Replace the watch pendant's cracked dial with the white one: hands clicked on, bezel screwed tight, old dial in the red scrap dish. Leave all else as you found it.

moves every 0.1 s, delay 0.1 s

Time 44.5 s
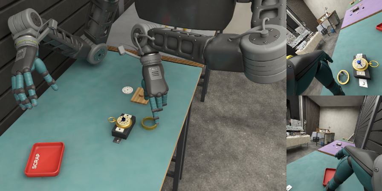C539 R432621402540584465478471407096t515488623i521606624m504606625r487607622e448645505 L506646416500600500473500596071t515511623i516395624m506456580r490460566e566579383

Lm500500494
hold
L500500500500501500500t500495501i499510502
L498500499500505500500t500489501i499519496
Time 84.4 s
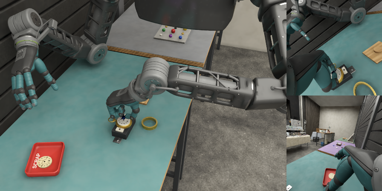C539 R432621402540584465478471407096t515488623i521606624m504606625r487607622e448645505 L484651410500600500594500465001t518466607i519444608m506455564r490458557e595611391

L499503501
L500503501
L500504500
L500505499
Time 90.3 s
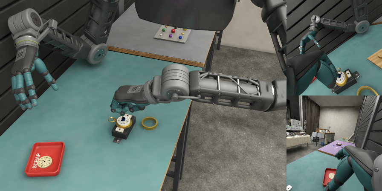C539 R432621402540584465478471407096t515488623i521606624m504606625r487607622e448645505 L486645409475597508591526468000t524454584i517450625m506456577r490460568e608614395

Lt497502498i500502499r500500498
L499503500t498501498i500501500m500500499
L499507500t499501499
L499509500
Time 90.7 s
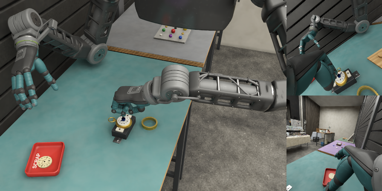C539 R432621402540584465478471407096t515488623i521606624m504606625r487607622e448645505 L485647409475597508591526468000t521456580i517452625m506457574r490460566e608614395

L500508501
L500508501
L500511500
L501516500
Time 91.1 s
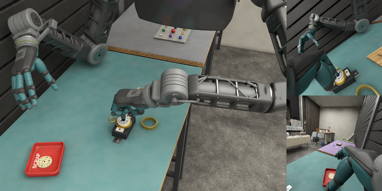C539 R432621402540584464479471407096t515488623i521606624m504606625r487607622e448645505 L485648409474596508591527468000t521456581i518454624m506457574r490460566e608615396

L502521500i500498501
L503522500i499496501
Li499495502
L503515500i499493502
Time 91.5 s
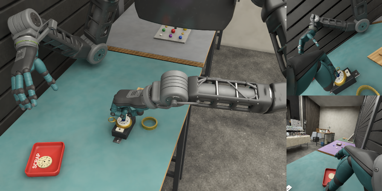C539 R432622402540584464478471407096t515488623i521606624m504606625r487607622e448645505 L485649409473596509590528468000t521457581i518455623m506457574r490460566e608616397

L503506500i498492503
L502497500i499495502
L500489500i499495502
L499487500i500498501
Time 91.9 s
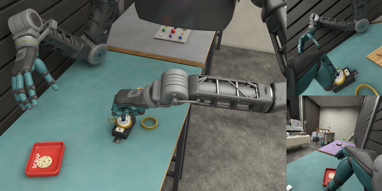C539 R432621402540584465478471407096t515488623i521606624m504606625r487607622e448645505 L485646409475597508591526468000t521456580i517450625m506457574r490460566e608615396

Li500501500
Li500502499
hold
hold
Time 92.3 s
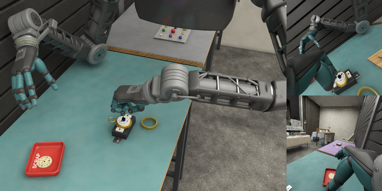C539 R432621402540584465478471407096t515488623i521606624m504606625r487607622e448645505 L485645409475597508591526468000t521456580i518454624m506457574r490460566e607614395

Li499497501
Lt500499509i499487503m500500505
Lt498509530i499470505m499493525
Lt496534542i502455503m499468545
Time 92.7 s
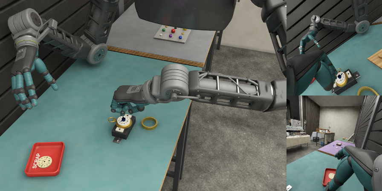C539 R432621402540584465478471407096t515488623i521606624m504606625r487607622e448645505 L485645409475597508591526468000t520456593i517443627m505456584r490460566e607614395

Lt495551531i506454498m500443541
Lt497544512i504471496m501452522
Lt498525499i504483496m501468504
Lt499510498m501487500
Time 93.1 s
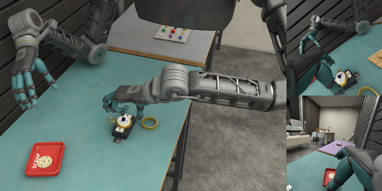C539 R432621402540584465478471407096t515488623i521606624m504606625r487607622e448645505 L485645409475597508591526468096t515510624i522399626m506397625r490460566e607614395

Li502493498
hold
hold
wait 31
L503499501502491498500t500495501i500505501m500506500
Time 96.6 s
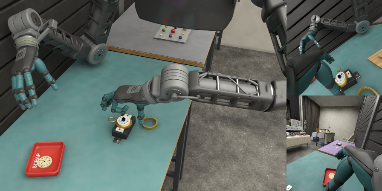C539 R432621402540584465478471407096t515488623i521606624m504606625r487607622e448645505 L485645409475597508591526468096t515512623i523394624m507394625r490460566e607614395

L507499503504480495500t500488501i500512501m500512500
L512500505505470493500t500485501i500513501m500512500e510519519
L515501505506462492500t500487500i500511500m500512500e506528526
L515500506506456492500t500495501i500502500m500503500
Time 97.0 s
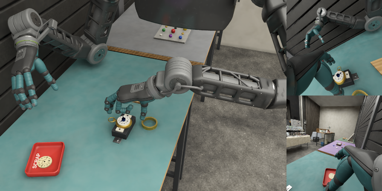C539 R432621402540584465479471407096t515488623i521606624m504606625r487607622e448645505 L489645410481598507598519502077t515498624i523407626m506406625r490460566e611621402

L515499505505453491500t501477499i500512500m500512499r500500498
L515498505504453491500t500497500i500504500m500504500r500500499
L516499505503453492500i500499500m500501500
L516500506501453492500i500498500m500498501r500500501
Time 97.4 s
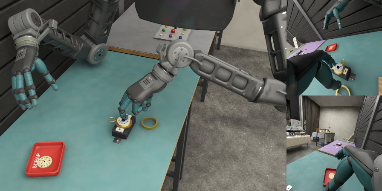C539 R432621402540584465478471407096t515488623i521606624m504606625r487607622e448645505 L496645412489599504575506566056t515486625i523416626m506415625r490460565e603632412

L516500506500456492500
L511501505500468494500m500501500e470510513
L504502504500483497500e481514524
L502503502499490498500e484527555
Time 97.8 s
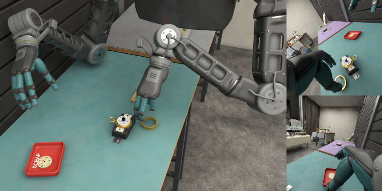C539 R432621403540584465479471407096t515488623i521606624m504606625r487607622e448645505 L502645414495600501529500596063t515492625i523414626m506414626r490460566e591639421

L504505502500490497500e486526561
L504505503500490497500e488515545
L504503500499491498500e490509536
L504503500499491498500e490507534
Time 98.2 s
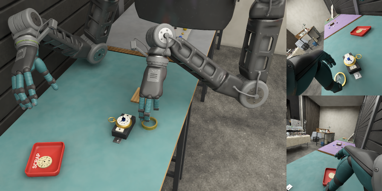C539 R432621402540584465478471407096t515488623i521606624m504606625r487607622e448645505 L504647415498600501513500599063t515492625i523414626m506414625r490460566e585647443

L503506502499491498500e492504530
L502511502499493499500e499502519
L501514500500496500500
L501509499
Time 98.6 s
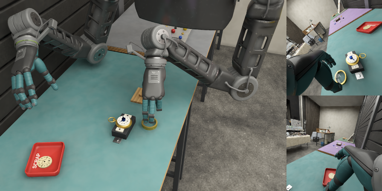C539 R432621403540584465479471407096t515488623i521606624m504606625r487607622e448645505 L505650415500600500503500600063t515492625i523414626m506414625r490460566e584648452

L500503500500500500500
hold
hold
hold
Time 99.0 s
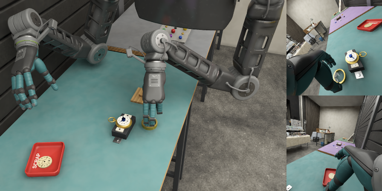C539 R432621402540584465478471407096t515488623i521606624m504606625r487607622e448645505 L505652415500600500502500600063t515492625i523414626m506414625r490460566e585648452

hold
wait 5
L500506499
L500512499
L501514499
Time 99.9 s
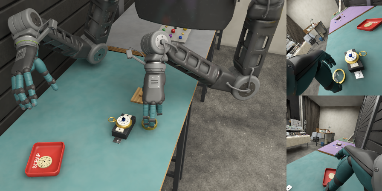C539 R432621402540584465478471407096t515488623i521606624m504606625r487607622e448645505 L505654415500600500502500600063t515492625i523414626m506414625r490460566e586649452

L500512500
L500510500
L500509500
L500506500
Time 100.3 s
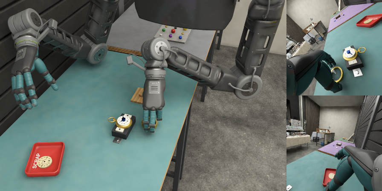C539 R432621402540584465478471407096t515488623i521606624m504606625r487607622e448645505 L505659415500600500502500600063t515492625i523414626m506414625r490460566e588649454

hold
hold
Lt500495500i501504500m500506500
Lt500489500i501510500m500512500
Lt500489500i500511500m500512500
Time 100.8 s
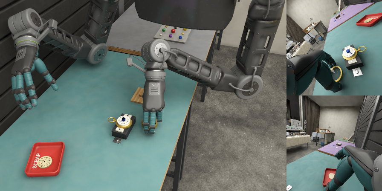C539 R432621402540584465478471407096t515488623i521606624m504606625r487607622e448645505 L505659415500600500502500600053t515487625i524418626m506420625r490460566e588649454

Lt500491500i500507500m500505500
Lt500502500i500506500m500499500
Lt501481496i499510498m500511497r500500499
Lt504460487i498520495m499521493r500500497
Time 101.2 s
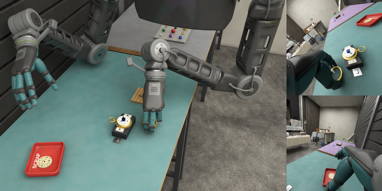C539 R432621402540584465478471407096t515488623i521606624m504606625r487607622e448645505 L505659414500600500502500600045t515484625i524425626m506424625r490460566e588649454

Lt506446476i497527491m499527489
Lt505450478i497526492m499526489r500500497
Lt505452480m500527490r500500497
Lt504458484i497523494m500523492r500500497
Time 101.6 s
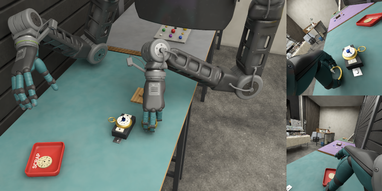C539 R432621402540584465478471407096t515488623i521606624m504606625r487607622e448645505 L505659415500600500502500600042t515482624i525425625m506425625r490460562e588649454

Lt503465489i497519495m500520494r500500497
Lt502473493i497515497m499516496r500499497
Lt502481496i498510498m499512497
Lt501486498i498508499m500509498r500499498
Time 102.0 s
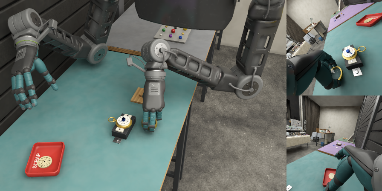C539 R432621402540584465478471407096t515488623i521606624m504606625r487607622e448645505 L505659415500600500502500600043t515483624i525425625m506425625r490459558e588649454

Lt501489498i499506499m500507498r500499498
Lt500494500i499503500m500503500r500500499
Lt500499500i500499500m500499500r500501501
Lt500501500i500497500m500497500
Lt500503500i500495500m500495500r500500501
Lt500511499i500487500m500487500r500500503
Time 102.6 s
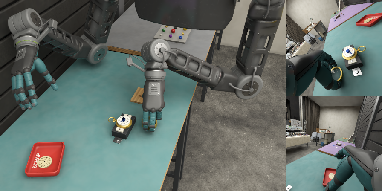C539 R432621402540584465478471407096t515488623i521606624m504606625r487607622e448645505 L505659415500600500502500600048t515486625i524423626m506423625r490459558e588649454

Li500486499m500486499r500501505
Lt500505499i499488499m500488499r500501506
Lt500499501i499498500m500493500r500500505
Li500504500m501497500r500500503
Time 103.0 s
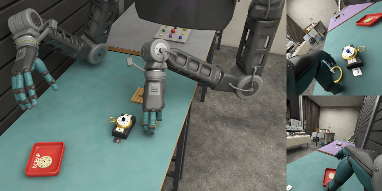C539 R432621402540584465478471407096t515488623i521606624m504606625r487607622e448645505 L505660415500600500502500600071t515495624i524409625m506408624r490460564e588649454

Lt500498500
Lm500503501r500500501
Lm500505501
Lt500499500
Lm500505500
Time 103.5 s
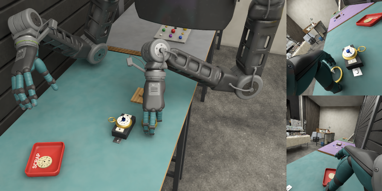C539 R432621402540584465478471407096t515488623i521606624m504606625r487607622e448645505 L505659414500600500502500600066t515493624i524413625m507410625r490460566e588649454

Lm500504500
L500498500m500504500
L500491500
L500486500
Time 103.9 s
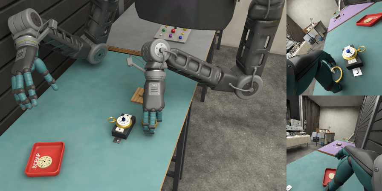C539 R432621402540584465478471407096t515488623i521606624m504606625r487607622e448645505 L505658415500600500503500600063t515492624i524413625m507415625r490460566e588649453

L500486500m500499500
L499488500m500499500
L499490502
L499493502
